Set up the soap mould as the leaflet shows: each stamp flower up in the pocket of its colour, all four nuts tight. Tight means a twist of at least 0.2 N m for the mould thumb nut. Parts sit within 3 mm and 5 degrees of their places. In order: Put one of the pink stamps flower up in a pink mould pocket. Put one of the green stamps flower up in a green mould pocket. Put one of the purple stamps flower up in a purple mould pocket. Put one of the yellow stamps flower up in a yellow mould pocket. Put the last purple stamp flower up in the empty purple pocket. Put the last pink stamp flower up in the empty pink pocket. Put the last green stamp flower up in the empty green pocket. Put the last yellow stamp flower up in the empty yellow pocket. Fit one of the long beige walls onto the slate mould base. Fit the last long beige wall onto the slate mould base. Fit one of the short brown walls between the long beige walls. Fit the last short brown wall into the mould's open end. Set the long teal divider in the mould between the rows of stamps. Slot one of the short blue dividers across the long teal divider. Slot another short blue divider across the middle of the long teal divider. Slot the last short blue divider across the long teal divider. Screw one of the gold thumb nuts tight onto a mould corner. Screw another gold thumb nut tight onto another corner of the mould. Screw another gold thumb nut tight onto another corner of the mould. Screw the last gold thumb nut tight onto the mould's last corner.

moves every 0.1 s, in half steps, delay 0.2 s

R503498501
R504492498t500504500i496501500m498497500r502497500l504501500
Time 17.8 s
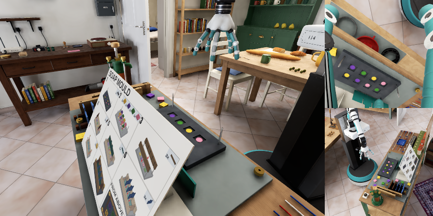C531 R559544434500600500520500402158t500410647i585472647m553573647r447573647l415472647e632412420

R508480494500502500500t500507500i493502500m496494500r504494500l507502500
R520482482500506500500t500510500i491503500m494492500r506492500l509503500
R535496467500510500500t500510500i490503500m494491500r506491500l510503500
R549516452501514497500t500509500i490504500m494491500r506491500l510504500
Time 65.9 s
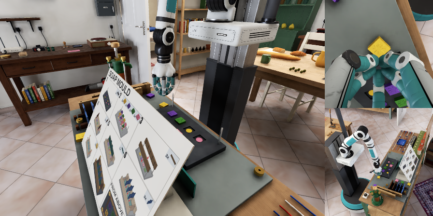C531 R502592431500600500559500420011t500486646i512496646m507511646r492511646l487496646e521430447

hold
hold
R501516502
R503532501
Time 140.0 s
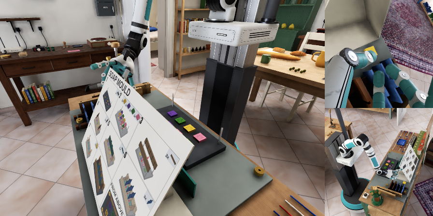C531 R450569398463559428423523559067t500455654i603467637m523532654r477532654l396466637e507437458

Rt500476494i490503505m516523493r484522493
Rt500486495m508511495r492511495
hold
hold
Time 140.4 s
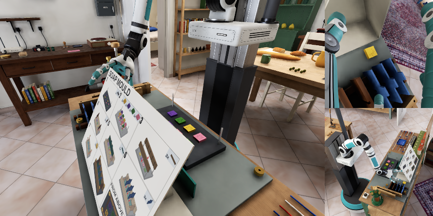C531 R450569398463559429423523559154t500415649i587472646m550569649r450569649l413472646e507437458

Rt500502499i498501500m500500499r500500499l502501500
R499500503502500499500t500507500i495502500m497496500r503496500l506502500
R499500503504498500500t500510500i492503500m495494500r505493500l508503500
R498498501507498501500t500510500i490503500m494492500r506492500l510503500
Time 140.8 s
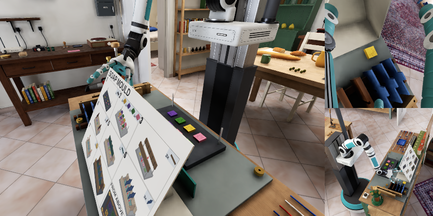C531 R449569398463559429423523559158t500410647i585472647m552572647r448572647l415473647e507437458

R496498500509496500500t500509500i490503500m494492500r506492500l510503500
R496500500511494500500t500507500i490503500m494491500r506492500l510503500
R496500502513494499500t500506500i490503500m494491500r506491500l510503500
R497500503515492500500t500505500i490503500m494491500r506491500l511503500
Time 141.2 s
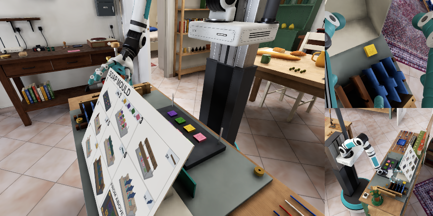C531 R448570398465564432421519559135t500424647i571477647m544561647r456561647l429477647e508436458

R498498505517492499500t500506500i490503500m494491500r506491500l511503500
R501498506517492499500t500507500i490503500m493491500r506491500l511504500
R501498508518490501500t500508500i490504500m493491500r507491500l511504500
R503498512520488500500t500508500i490504500m493491500r507491500l511504500
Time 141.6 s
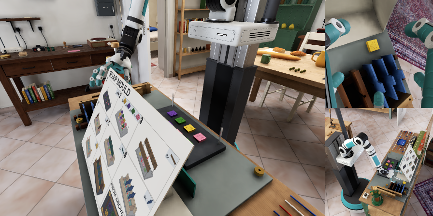C531 R448570399469571437418513556117t500430647i561480647m538552647r462552647l439480647e510434458

R507498515520488500500t500508500i489504500m493491500r507491500l511504500
R507498516521488502500t500509500i489503500m493490500r507491500l511504500
R510496517522486501500t500509500i489503500m493490500r507490500l511504500
R513496518522484501500t500509500i489504500m493490500r507490500l512504500
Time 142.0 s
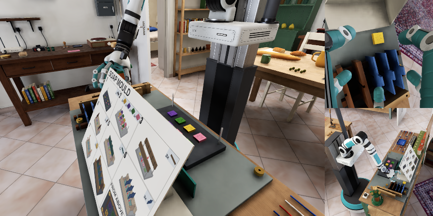C531 R449571401473580446414505550093t500440647i549484647m530541647r470542647l452485647e512432458

R516498521521484502500t500510500i488504500m493490500r507490500l512504500
R517498523521484502500t500511500i488504500m493490500r507490500l512504500
R519498522521482504500t500511499i488504499m493490499r507490499l512503499
R520500520521482504500t500511499i488504499m493490499r507490499l512503499
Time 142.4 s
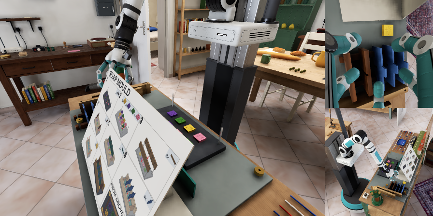C531 R452571406479588458408496538063t500453647i535489647m521529647r479529647l467490647e515429458

R520500520521482504500t500511500i488504500m493490500r507490500l512503500
R520502520520480504500t500511500i488504500m493490500r507490500l511504500
R521504517520480504500t500512500i489504500m493491500r507491500l510504500
R519504513520480504500t500512499i494502499m497495499r504495499l505502499
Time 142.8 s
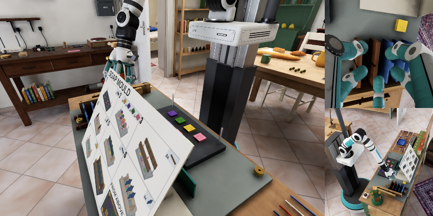C531 R456571410481593468404489525039t500465647i523493647m514519647r486519647l478493647e517427457

R515504509519480507500t500512500i495501500m497496500r503496500l504501500
R513506505517480508500t500511500i497501500m499498500r502498500
R512508501517480510500t500501499i495501498m497496498r503496498l504501498
R509510496516480511500t500503497i491503495m494493495r506492495l509503495
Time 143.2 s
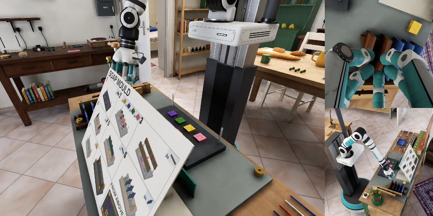C531 R459572412480596478402482508019t500479647i515495647m509512647r491513647l486495647e519427455

R507512490516478511500t500502500i500500499m500501500r500500499l500501500
R503514488516478511500t500501500i499501500m499499500r501499500l500501500
R499516483514480511500t500503499i496502497m497496497r503496497l504502497
R496516477513480514500t500507496i489504493m493490493r507490493l511504493
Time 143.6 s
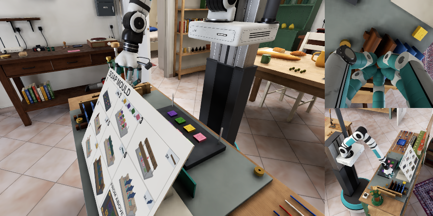C531 R461575410475596487404474488012t500484646i511496645m507510646r493510646l489496646e520429450

R493518475511480515500t500508496i489504493m493490493r507490493l511504493
R491518469511480515500t500503498i495503497m496494496r504494496l506503497
R487518466512480517500t500498501i501501501m499500500r500499500l499501501
R484518465513482518500i502501501m500499500
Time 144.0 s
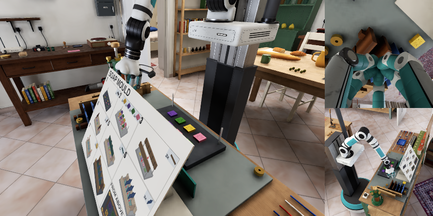C531 R459580404467594492410466471006t500486644i508496643m506508644r494508644l492496643e520433443

R484520465510482517500m500499500l499501500
R482520464508482518500t500501500
R480520465509484520500t500504498i495503497m496495496r503495496l505503497
R482518464509484520500t500507496i490504494m493491493r506491493l510505494
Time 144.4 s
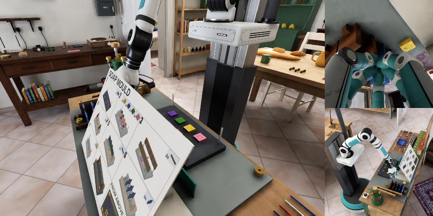C531 R455585396456590494421458456010t500484645i510496645m507509645r493509645l490496645e520440436

R483518466508484518500
R482516469508484518500t500500501i500501499m499498499r501498499l500501499
R482516471508486518500t500499501i502501501m500499500r500499500l498501501
R484514474506488519500t500499501
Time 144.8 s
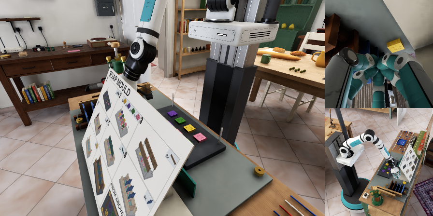C531 R450589388444583495433451444007t500486644i508496644m506508644r494508644l492496644e519448429

R486512478506488519500m500499499
R486512482506488517500t500502499i498502498m498497498r503497498l502502498
R487510486505490515500t500506497i493504495m495493495r506492495l507504495
R491508489505492515500t500507496i491504494m494491493r507491493l509504494
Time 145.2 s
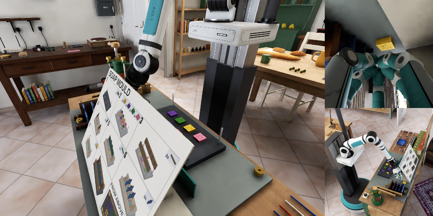C531 R446592382434575493445447435010t500484645i510496645m507509645r493509645l490496645e519456425

R492508493507492515500t500504498i495503497m496494496r504494496l505503497
R493506494504494514500t500499501i502501501m500499500r501499500l498501501
R494502496502494510500
R497502499503496507500m499499499
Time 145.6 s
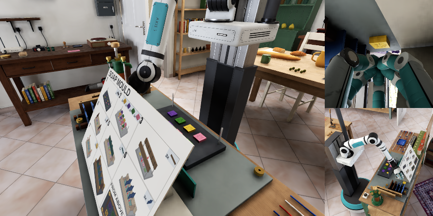C531 R444594380428569493454445431007t500486644i508496644m506508644r494508644l492496643e519461422

R498502501501496506500
R498500501501498506500t500501501i504500502m501502501r499502501l495500502
R499500503t500502499i500501499m498498498r502498498l500501499
Rt500506497i494503496m495493495r505493495l506503496
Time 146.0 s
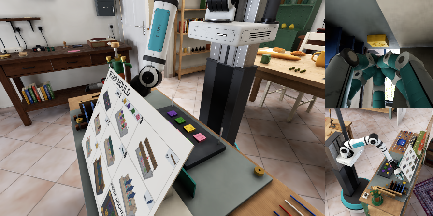C531 R443595379424564491460443428010t500485646i510496645m508510645r493509646l490496645e519463421

Rt500501500i502500501m501501500r499501500l498500501
Rm501502501
Rm502502502
Rm500501501r499501501l499500501
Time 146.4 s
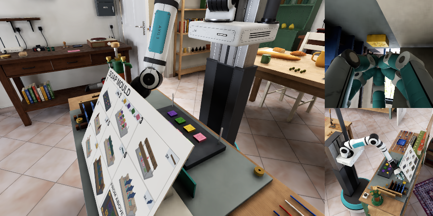C531 R443595379424564491460443428010t500486646i512496646m508510645r493510646l488496645e519463421

R499500503
R487508501
R476518500
R469526499
R467526500
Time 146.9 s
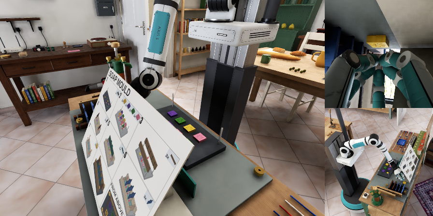C531 R441596379424564491460443428012t500486646i513496646m508511646r492511647l487496646e518466421

R476516500
R489506500
hold
Ri501499501
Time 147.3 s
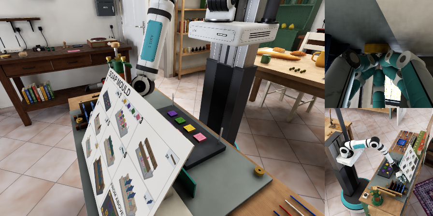C531 R435601378424564492460443428012t500486646i513496646m508511646r492511647l487496646e515472421

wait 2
R501502502
R501504502i502498501
R502504504i503498502
R505502506t500499501i504497502
